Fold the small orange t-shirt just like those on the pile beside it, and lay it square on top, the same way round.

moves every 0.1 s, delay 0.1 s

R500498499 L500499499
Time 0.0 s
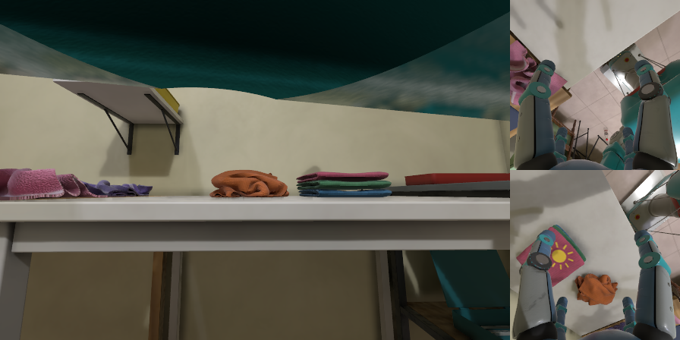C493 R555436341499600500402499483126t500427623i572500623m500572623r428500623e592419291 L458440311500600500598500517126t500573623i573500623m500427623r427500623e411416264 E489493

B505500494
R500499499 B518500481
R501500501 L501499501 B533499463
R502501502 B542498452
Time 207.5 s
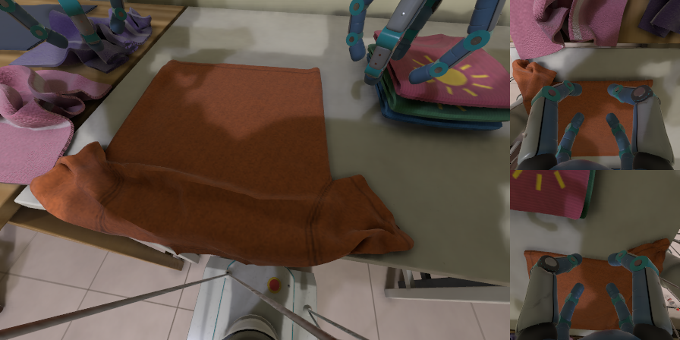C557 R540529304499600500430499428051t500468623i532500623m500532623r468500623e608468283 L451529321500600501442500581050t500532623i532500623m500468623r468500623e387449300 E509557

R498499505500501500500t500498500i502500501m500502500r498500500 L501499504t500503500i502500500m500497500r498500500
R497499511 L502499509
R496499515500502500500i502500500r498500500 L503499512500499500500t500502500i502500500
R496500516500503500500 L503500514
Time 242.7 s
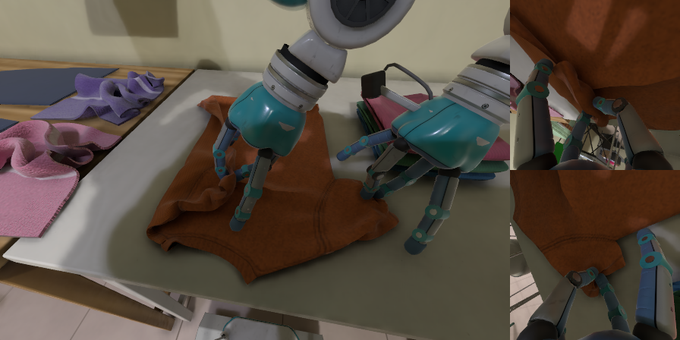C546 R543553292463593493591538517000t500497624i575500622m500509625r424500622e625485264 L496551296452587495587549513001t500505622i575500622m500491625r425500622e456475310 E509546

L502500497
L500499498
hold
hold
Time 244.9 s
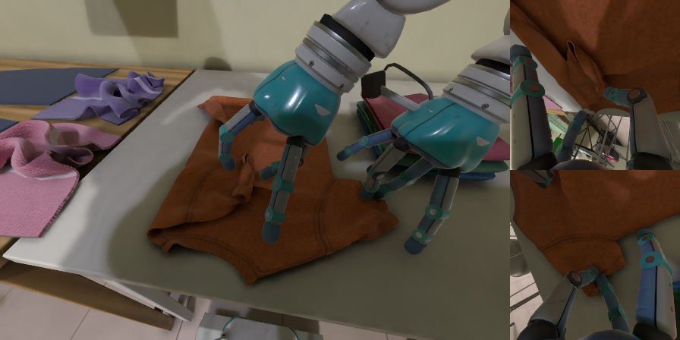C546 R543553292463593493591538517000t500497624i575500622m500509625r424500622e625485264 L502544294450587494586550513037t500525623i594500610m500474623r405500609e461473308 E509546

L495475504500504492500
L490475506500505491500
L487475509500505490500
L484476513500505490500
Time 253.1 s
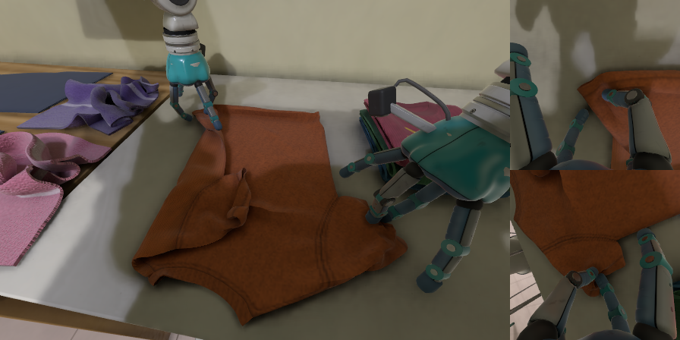C546 R541554283463593493591538517000t500497624i575500622m500509625r424500622e627486262 L471559354500600500579500562030t500522623i596500608m500478623r406500610e418481311 E509546

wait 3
Lt500496500m500505500r498500498
hold
Lt500496500m500506500
Lt500496500m500506500
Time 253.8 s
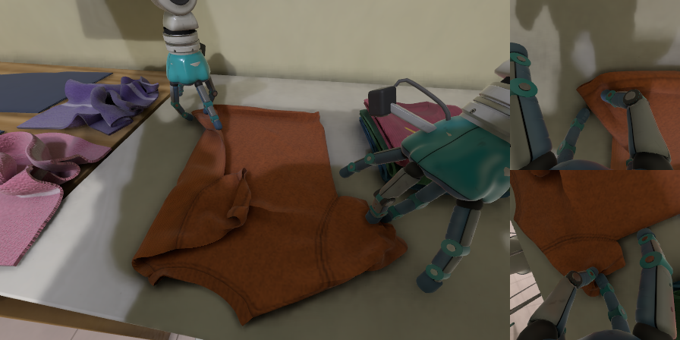C546 R541554283463593493591538517000t500497624i575500622m500509625r424500622e627486262 L472558354500600500578500562025t500519623i596500608m500481623r406500611e418481311 E509546

Lt500496500m500506500
L500500499t500496500m500506499
L500501499t500495500m500506499
L500501499t500495500m500506500
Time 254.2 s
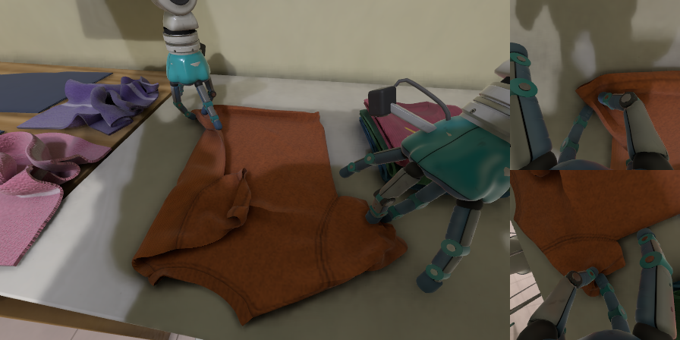C546 R541554283463593493591538517000t500497624i575500622m500509625r424500622e627486262 L472559354500600500578500562014t500515623i596500608m500487623r406500611e418481311 E509546

L500501499t500496500
Lt500496500m500505500
L499501499t500496500m500506500
Lt500496501m500507502
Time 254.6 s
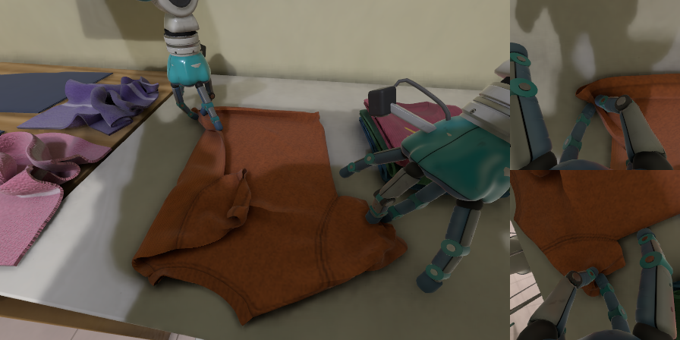C546 R541554283463593493591538517000t500497624i575500622m500509625r424500622e627486262 L472559354500600500578500562003t500509623i596500608m500492624r406500611e418481311 E509546

L499502499t500496501m500508501
Lt500497499m500508498
L499503499t500491495i497500502m500513494r499500499
L499502499t500487492i495500504m500519490r502500502
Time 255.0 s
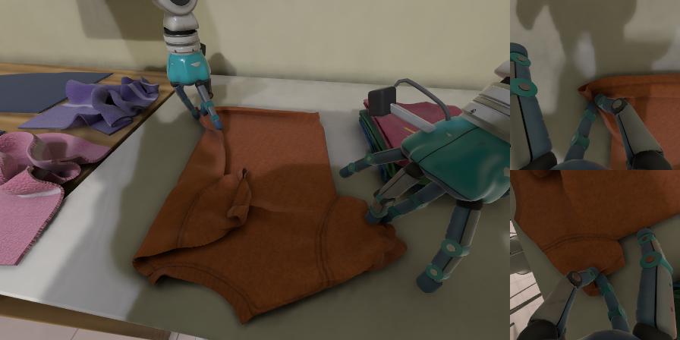C546 R541554283463593494591538517000t500497624i575500622m500509625r424500622e627486262 L472558354500600500578500562000t500509625i596500608m500496627r406500611e418481312 E509546

Lt500487493i495500504r505500504
Li495500504r506500504
L500501499i495500504r506500504
Li495500504r505500504
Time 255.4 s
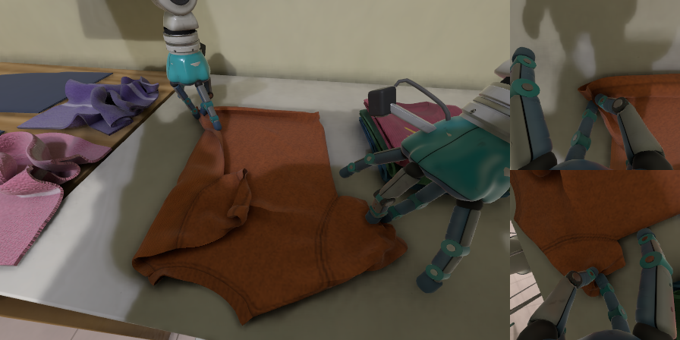C546 R541554283463593493591538517000t500497624i575500622m500509625r424500622e627486262 L472558354500600500578500562000t500509625i591500613m500497627r412500615e418481312 E509546

Li494500504r506500504
Li494500504
Li494500503r503500502
Li494500503r502500501
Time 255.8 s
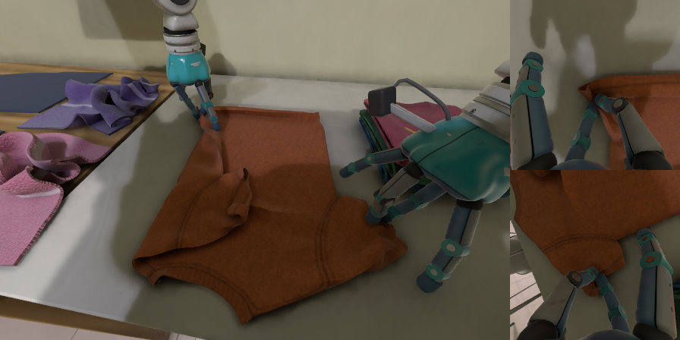C546 R541554283463593493591538517000t500497624i575500622m500509625r424500622e627486262 L472558354500600500578500562000t500509625i583500618m500497627r417500619e418481312 E509546

Li494500503
hold
Li496500502r502500501
Li497500502
Lr503500501
hold
Lr503500501
Lr504500502
Lr504500502
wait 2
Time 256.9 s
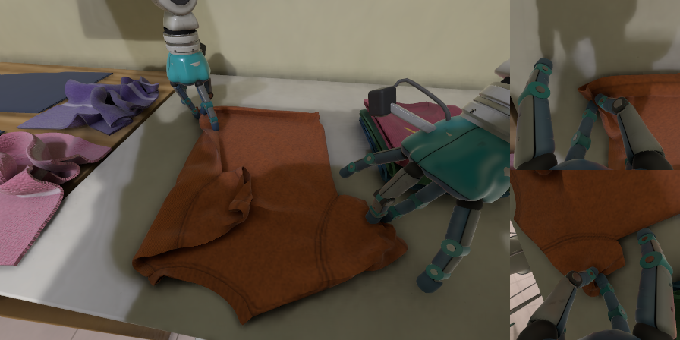C546 R541554283463593493591538517000t500497624i575500622m500509625r424500622e627486262 L472558354500600500578500562000t500509625i576500622m500497627r422500621e418481312 E509546

hold
Lt500482489i502500499m500526484r499500500
Lt500475482m500537472
Lt500473481i501500499m500538470r501500500
Lr501500500
L499501499i499500500r501500500
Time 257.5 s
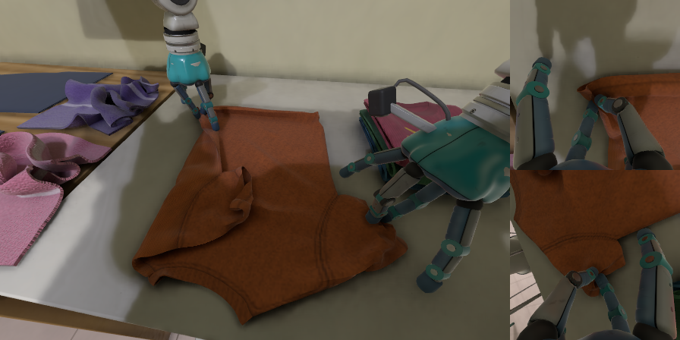C546 R541554283463593493591538517000t500497624i575500622m500509625r424500622e627486262 L472559354500600500578500562000t500508624i577500621m500499626r422500621e418481311 E509546

Lt500475482m500537470r502500501
Li499500501
Lr503500501
hold
L500498500
L501494500
L502487502
L503484503500501500500
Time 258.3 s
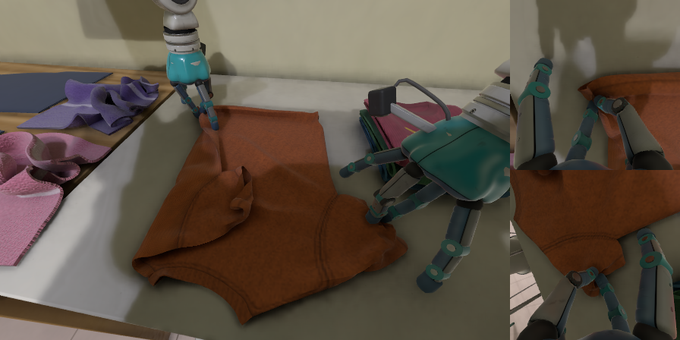C546 R541554283463593493591538517000t500497624i575500622m500509625r424500622e627486262 L472558354500600499578500562000t500507624i576500622m500499626r424500621e418480311 E509546

L504484503500503501500
L505486502501505502500
L505488502501508502500
L506491502500509503500
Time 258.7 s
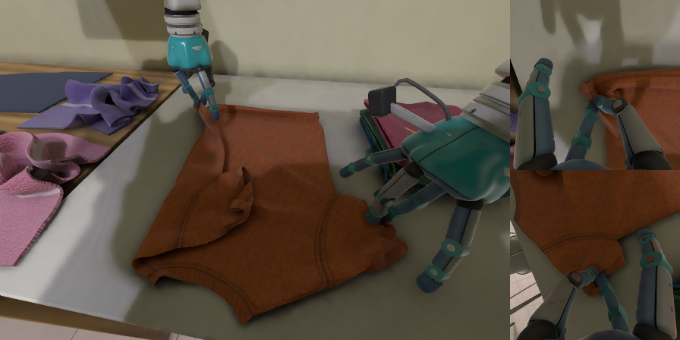C546 R541554283463593493591538517000t500497624i575500622m500509625r424500622e627486262 L473552355499600500581501559000t500507624i576500622m500499626r425500621e419477312 E509546

L506491503500509503500
L507492502501510503500
L506494502501510503500
L506495501500509503500
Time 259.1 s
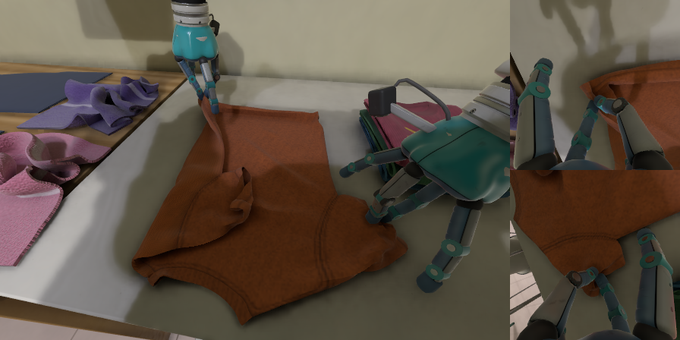C546 R541554283463593493591538517000t500497624i575500622m500509625r424500622e627486262 L476548357494600501588504546000t500507624i576500622m500499626r425500621e424475313 E509546

L506496501500508502500
L505497501501507502500
L504498500501506502500
L503498500500504501500
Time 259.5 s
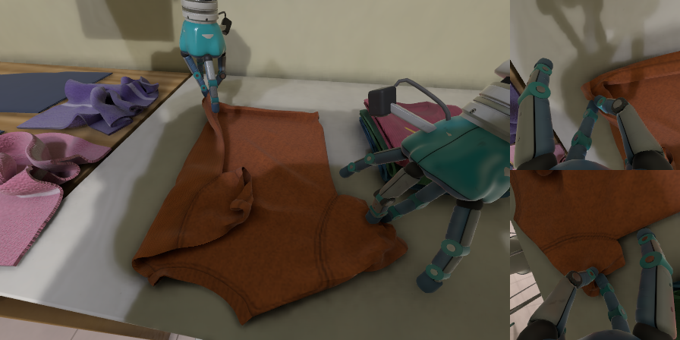C546 R541554283463593493591538517000t500497624i575500622m500509625r424500622e627486262 L479547358491600503593508535000t500507624i576500622m500499626r425500621e428474313 E509546

hold
hold
hold
hold
L502498499501502501500
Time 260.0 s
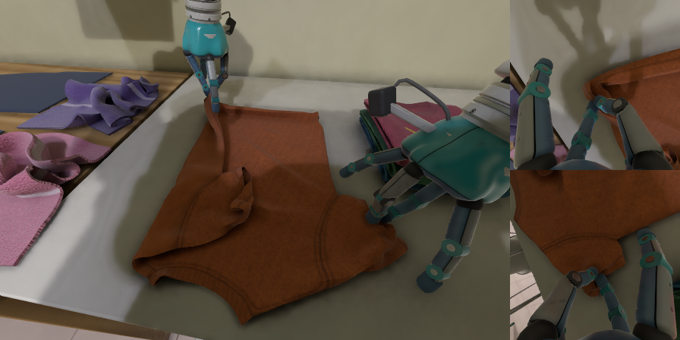C546 R541554283463593493591538517000t500497624i575500622m500509625r424500622e627486262 L479547358490599503594508532000t500507624i576500622m500499626r425500621e429474314 E509546

L505498500501505503500
L508499501501506504500
L508499501501507504500
L508499501501508505500
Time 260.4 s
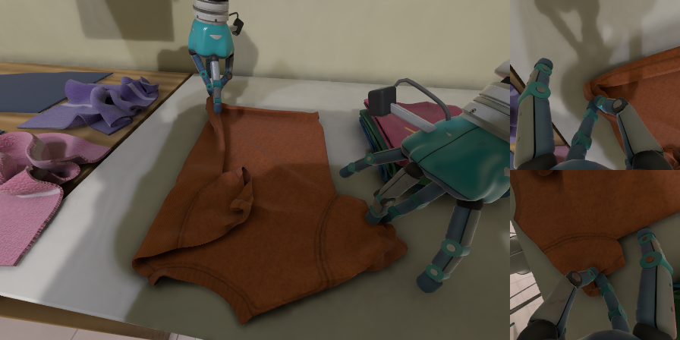C546 R541554283463593493591538517000t500497624i575500622m500509625r424500622e627486262 L482547358486599505596512525000t500507624i576500622m500499626r425500621e432474314 E509546

L509498502501509505500
L512498501501510505500
L511499501502509505500
L511500501502509506500
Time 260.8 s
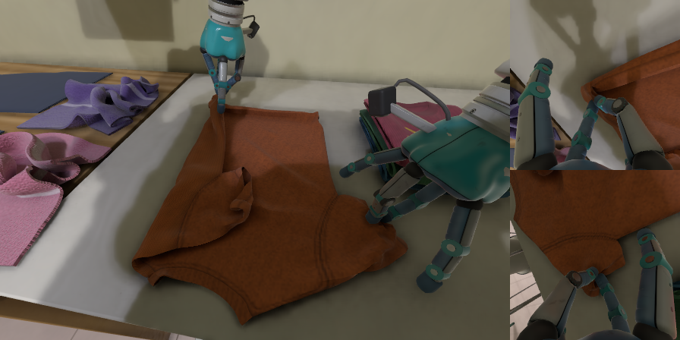C546 R541554283463593493591538517000t500497624i575500622m500509625r424500622e627486262 L486547359480597509597519512000t500507624i576500622m500499626r425500621e439474313 E509546

L511500501501510506500
L512501500500509506500
L511503500500509506500
L510505499501508505500
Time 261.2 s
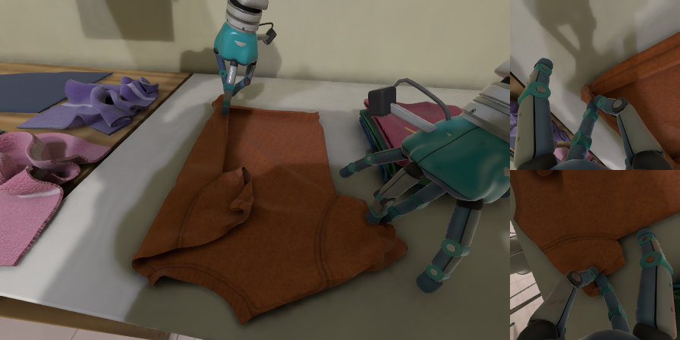C546 R541554283463593493591538517000t500497624i575500622m500509625r424500622e627486262 L491548360473595514596528499000t500507624i576500622m500499626r425500621e448475312 E509546

L509506499501507504500
L508505499500506504500
L507504499500505504500
L504502499500503502500
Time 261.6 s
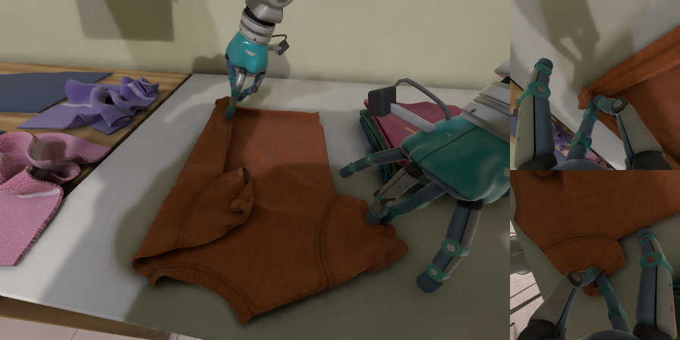C546 R541554283463593493591538517000t500497624i575500622m500509625r424500622e627486262 L495551360468593518593534489000t500507624i576500622m500499626r425500621e456478310 E509546

hold
hold
hold
hold
hold
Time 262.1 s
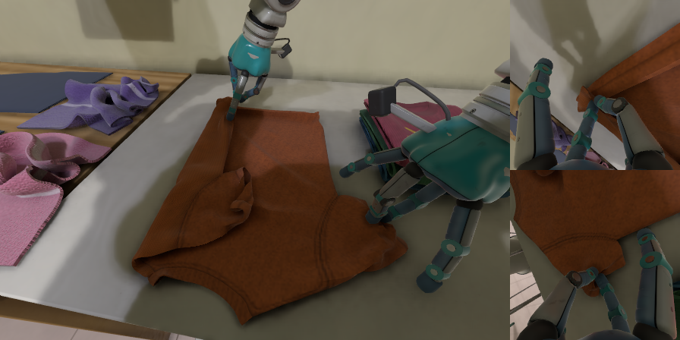C546 R541554283463593493591538517000t500497624i575500622m500509625r424500622e627486262 L495552360467593518593535487000t500507624i576500622m500499626r425500621e458479309 E509546

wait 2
L500499500500500501500
L501500500
L503501499499500502500
L503502499499500502500
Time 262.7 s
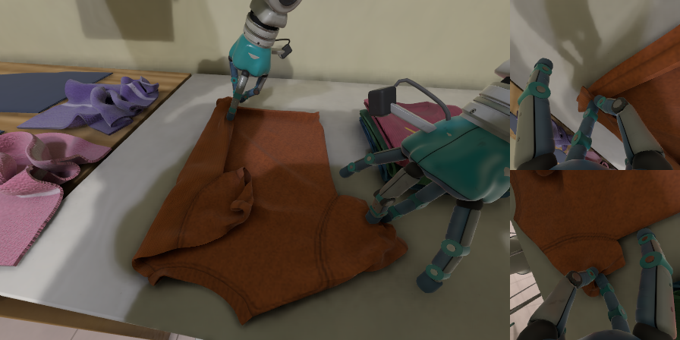C546 R541554283463593493591538517000t500497624i575500622m500509625r424500622e627486262 L495552360466592518592536487000t500507624i576500622m500499626r425500621e459479308 E509546

L502502500499500502500
L502501500499500502500
L503501499499500502500
L502501499
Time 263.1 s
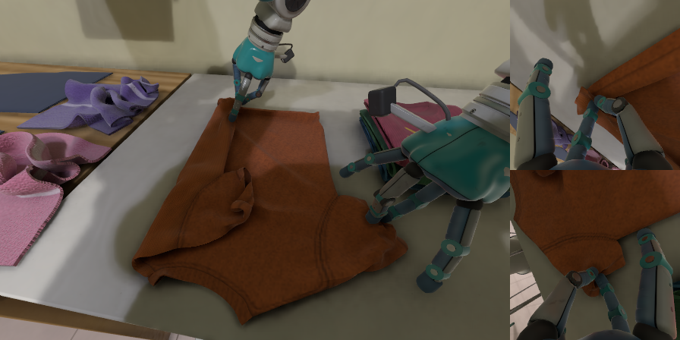C546 R541554283463593493591538517000t500497624i575500622m500509625r424500622e627486262 L496554360463592516591539487000t500507624i576500622m500499626r425500621e464482305 E509546

hold
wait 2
Lt500476483m500536471
L501498499t500485489i505500497m500525482r495500498
L502498499t500501496i514500492m500502494r487500493
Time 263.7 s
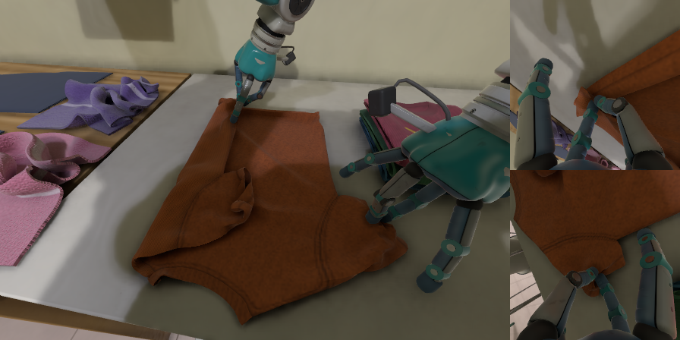C546 R541554283463593493591538517000t500497624i575500622m500509625r424500622e627486262 L497554360462591516591540487000t500507624i576500622m500499626r425500621e467483304 E509546

L502497499t500514499i514500492m500480499r483500490
L502497498t500515500i511500493m500477497r486500491
L502498498t500514501i509500493m500476497r490500492
L502498498t500506500m500488499
